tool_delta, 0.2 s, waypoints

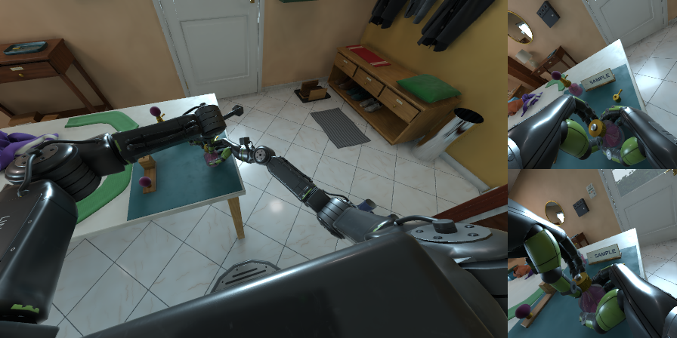R -172 527 438, -88 40 -25, -31 -7 95, 45, tips 15 15 124, 21 74 125, 5 76 125, -13 76 121, -28 71 109. L -170 474 436, -2 100 1, 66 2 -75, 24, tips 15 -27 124, 23 -68 126, 6 -64 125, -10 -43 56, -22 -42 51. Base. Camera 569, 0 81 58, 100 0 0

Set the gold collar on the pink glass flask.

R496499501500500501485t503545484i499476493m500484495r500495499l500500500 L500500502501499505485t502486497i499510498m500503499r500500500l500500500 B500500500
